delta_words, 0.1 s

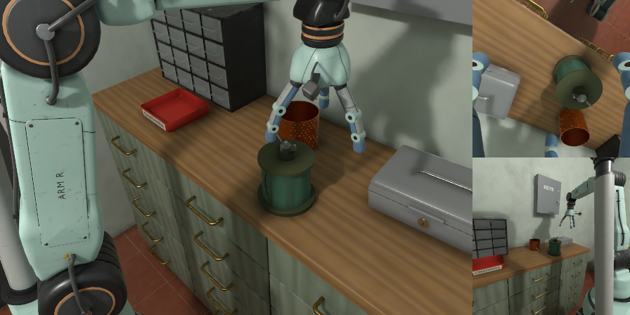R 107 370 545, 0 100 0, -67 0 74, 142, tips 0 -82 147, 71 41 147, -71 41 147. Base. Camera 638, -5 62 79, 100 8 0

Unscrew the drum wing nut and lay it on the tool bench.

R right 1 near 1 tipaway 0 B505529501
